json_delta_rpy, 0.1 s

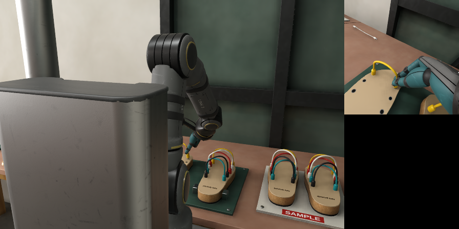R 474 92 72, -4 45 -89, 100 8 0, 0, tips 17 35 106, 19 45 106, 5 37 54. Base. Camera -408 -228 454, 89 39 -26, 40 -92 -1

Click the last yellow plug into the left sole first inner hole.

{"arm": {"position": {"x": -0.1, "y": 0.0, "z": -0.5}, "thumb": {"thumb_x": 0.0, "thumb_y": 1.8, "thumb_z": 0.2}, "index": {"index_x": 0.4, "index_y": -1.2, "index_z": 0.1}}}
